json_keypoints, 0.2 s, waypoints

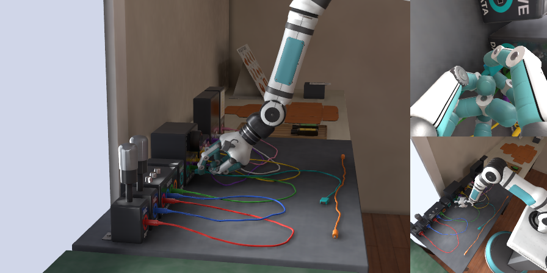R 723 35 34, 70 2 -72, 26 -94 22, 21, tips 0 14 126, 23 -7 146, 14 20 146, 15 -9 105, 22 8 82. Base. Camera 407 1730 519, 18 -96 -21, -98 -19 0
{"arm": {"points": [639.1, 31.8, 119.4, 717.6, 54.0, 29.1, 728.1, 15.4, 38.0], "thumb": [0.0, 13.6, 126.4], "index": [23.2, -7.4, 146.0], "middle": [13.7, 20.1, 145.8], "ring": [15.1, -9.1, 105.5], "little": [21.7, 8.2, 81.8]}, "base": [0.0, 0.0, 0.000]}

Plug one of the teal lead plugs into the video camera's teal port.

{"arm": {"points": [650.5, 33.9, 119.6, 727.9, 58.2, 28.0, 739.6, 12.8, 38.5], "thumb": [0.0, 28.4, 102.4], "index": [15.3, 9.0, 138.8], "middle": [16.8, 3.6, 139.6], "ring": [12.3, -16.6, 93.7], "little": [20.6, 6.6, 92.9]}, "base": [0.1, 0.0, 0.000]}
